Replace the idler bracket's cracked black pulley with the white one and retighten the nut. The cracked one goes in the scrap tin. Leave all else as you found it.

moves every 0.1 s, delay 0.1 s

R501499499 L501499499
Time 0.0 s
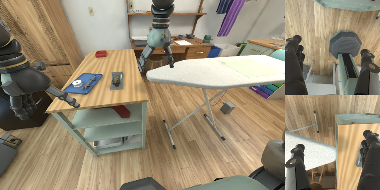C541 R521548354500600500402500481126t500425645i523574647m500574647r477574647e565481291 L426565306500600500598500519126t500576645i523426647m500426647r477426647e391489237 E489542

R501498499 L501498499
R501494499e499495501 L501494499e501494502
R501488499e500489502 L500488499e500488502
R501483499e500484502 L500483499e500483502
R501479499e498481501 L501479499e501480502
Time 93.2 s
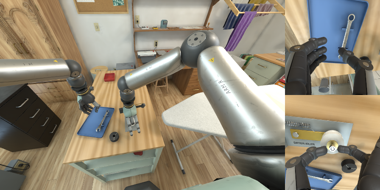C541 R486637342500600499544500410020t500480629i523601631m500518631r477602629e546523323 L422626351501600499599499490025t500523645i523479646m500479647r477479647e398524285 E489542

R500500499501448500500e498504501
R500499499500448500500e498501500
R501499499500447500500e498501500
R501500499500446501500e498500500
R501500499500448501500e499502501
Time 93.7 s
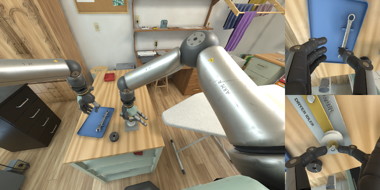C541 R486637342500600500599500490020t500480629i523601631m500518631r477602629e545523323 L422626351501600499599499490025t500523645i523479646m500479647r477479647e398524285 E489542

R501500499500448500500e500505502
R501500499501447500500t500504500i500502498m500496500e498503500
R501499499501447500500t500505500m500495500e499502500
R501499499500459500500t500505500m500495500
R501499499500480500500t500504500
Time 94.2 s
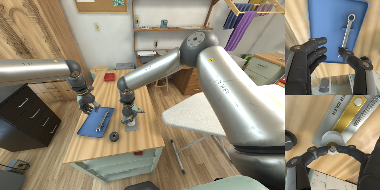C541 R486637342501600500562499578015t500483629i523600631m500515631r477602629e545523323 L422626351501600499599499490025t500523645i523479646m500479647r477479647e398524285 E489542

Rt500500499i500502498m500497498r500499501
Rt500501498i500499500m500495497r500495504
Rt500502497i500496503m500493495r500494505
R501500499500513500500i500494504r500494505
R500499499500534500500t500504499i500496503m500493497r500494505
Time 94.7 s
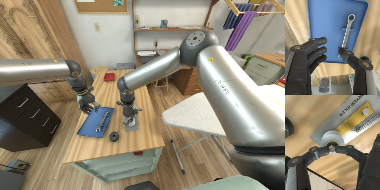C541 R486637342501600500547499588009t500485628i523596635m500512630r477599632e545522322 L422626351501600499599499490025t500523645i523479646m500479647r477479647e398524285 E489542

R500499499500548500500t500504499i500498502r500494505
R501499499500552500500r500493505
R501499499500553500500i500500499m500492497r500493504
R501500499500553500500t500504498i500499500r500495503
R501500499500553500500i500497502r500494503
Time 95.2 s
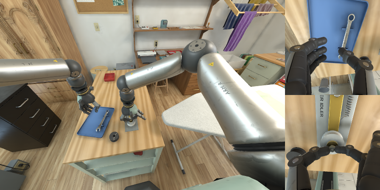C541 R486637342500600500597500523008t500486628i523589640m500512630r477589640e549529326 L422626351501600499599499490025t500523645i523479646m500479647r477479647e398524285 E489542

R501500499500553500500i500493504r500494503
R501500499500553500500
R501500499500553500500t500503499i500497502r500495503e502512503
R501500500500553499500i500498501m500493497r500495502
R501500500500553499500e499506501
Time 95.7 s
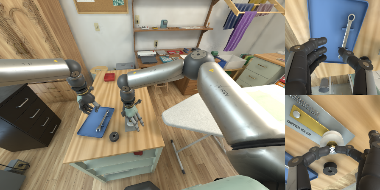C541 R486637342499600499572500430008t500486628i523583643m500511630r477582643e553537328 L422626351501600499599499490025t500523645i523479646m500479647r477479647e398524285 E489542

R501500500500553500500i500499500m500494497e498502500
R501499500500553500500i500499500e499500500
R501500500500553500500t500502499r500501500e498501500
R501500500500553500500i500498500r500502499e498501500
R501500500500553500500i500499500e499501500
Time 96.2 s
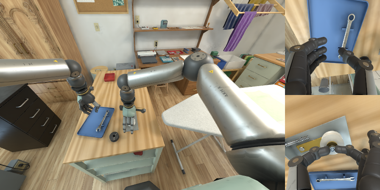C541 R486637342500600500479500402008t500486628i523581644m500512631r477578645e553539329 L422626351501600499599499490025t500523645i523479646m500479647r477479647e398524285 E489542

R501500500500553500500e499500500
R502500500500553500500e498502500
R502500500500553499500i500499500m500493496e497502500
R502500500500553500500i500499501r500499501e498502500
R501500499500552500500t500503499i500499501e499501500
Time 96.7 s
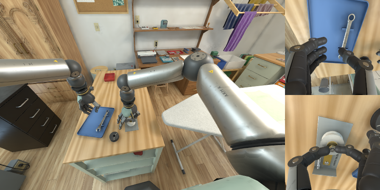C541 R486637342500600500406500466008t500486628i523579644m500512631r477579644e553539329 L422626351501600499599499490025t500523645i523479646m500479647r477479647e398524285 E489542

R502500499500553500500m500493496e498501500
R502500499500553500500m500492496e498501500
R502500499500553500500i500499500r500499500e499501500
R502499499500553500500
R502499499500540500500t500502499m500496498
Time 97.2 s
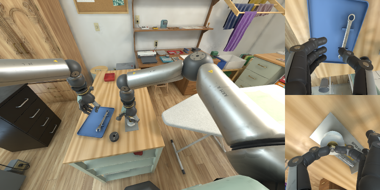C541 R486637342500600500421500561008t500486628i523578645m500512630r477578645e553538328 L423626351501600499599499490025t500523645i523479646m500479647r477479647e398524285 E489542

R501500499500520500500t500500499i500501500m500499500r500501500
Rt500499500m500501500
Rt500499500
Rt500499500m500501499
Rt500498500
Rt500495500m500504500
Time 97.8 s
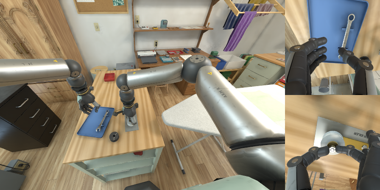C541 R486637342501600500449500586011t500484628i523579645m500514630r477579645e553541329 L422626351501600499599499490025t500523645i523479646m500479647r477479647e398524285 E489542

R501499499m500504500
Rt500498500i500504498r500504498
Ri500514492r500514492
Rt500500501i500517490r500518489
Ri500513491r500516490
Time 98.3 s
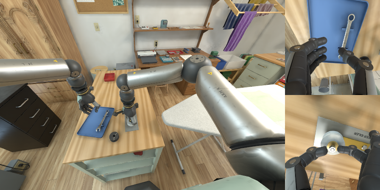C541 R486637342501600500449500586019t500481628i523587641m500517630r477587641e553541329 L422626351501600499599499490025t500523645i523479646m500479647r477479647e398524285 E489542

Ri500511492r500511492
Ri500508494r500506495
Ri500506495r500503497
R501499499500488500500r500502498e498495499
R501499499500466500500r500503498
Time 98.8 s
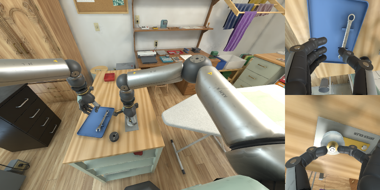C541 R486637342501600500446500584019t500481629i523601631m500518630r477600631e553541329 L422626351501600499599499490025t500523645i523479646m500479647r477479647e398524285 E489542

R500499499500452501500i500503497r500504496
R500499499500448501500r500502498e496487497
R501499500500446500500r500501499
R501499500500446500500
R501499499500447500500e493485495
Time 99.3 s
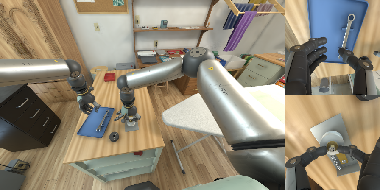C541 R486638342500600500400500508019t500481629i523600631m500518630r477602629e551534327 L422626351501600499599499490025t500523645i523479646m500479647r477479647e398524285 E489542

R501499499500447500500
R501499499500447500500
R501499499500446501500
R501499499500446501500e492486494
R501499500500447500500
